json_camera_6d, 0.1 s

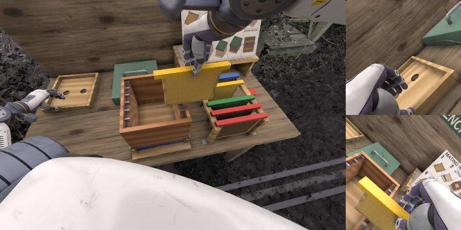R 52 -127 347, 0 55 84, -32 -79 52, 15, tips 15 31 124, 21 62 126, 4 60 125, -12 58 122, -28 57 109. L -560 -61 643, 7 14 99, -15 98 -13, 37, tips 15 -21 125, 21 -72 125, 4 -73 125, -12 -73 122, -28 -75 110. Base. Head 19 57. Camera 572, 0 -55 -84
{"right": {"position": [0.052, -0.127, 0.347], "rotation": [-0.948, 0.266, -0.174, -0.318, -0.794, 0.518], "gripper": 0.015, "thumb": [0.015, 0.031, 0.124], "index": [0.021, 0.062, 0.126], "middle": [0.004, 0.060, 0.125], "ring": [-0.012, 0.058, 0.122], "little": [-0.028, 0.057, 0.109]}, "left": {"position": [-0.560, -0.061, 0.643], "rotation": [0.986, 0.138, -0.089, -0.149, 0.980, -0.132], "gripper": 0.037, "thumb": [0.015, -0.021, 0.125], "index": [0.021, -0.072, 0.125], "middle": [0.004, -0.073, 0.125], "ring": [-0.012, -0.073, 0.122], "little": [-0.028, -0.075, 0.110]}, "base": [0.000, 0.000, 0.000], "head": [0.325, 0.993]}

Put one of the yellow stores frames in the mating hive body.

{"right": {"position": [-0.001, -0.102, 0.334], "rotation": [-0.948, 0.266, -0.177, -0.320, -0.794, 0.518], "gripper": 0.001, "thumb": [0.016, 0.049, 0.118], "index": [0.021, 0.051, 0.122], "middle": [0.004, 0.056, 0.123], "ring": [-0.013, 0.054, 0.121], "little": [-0.028, 0.057, 0.109]}, "left": {"position": [-0.560, -0.060, 0.643], "rotation": [0.986, 0.138, -0.090, -0.149, 0.980, -0.131], "gripper": 0.037, "thumb": [0.015, -0.021, 0.124], "index": [0.021, -0.072, 0.125], "middle": [0.004, -0.072, 0.125], "ring": [-0.012, -0.073, 0.122], "little": [-0.028, -0.075, 0.110]}, "base": [0.000, 0.000, 0.000], "head": [0.325, 0.992]}
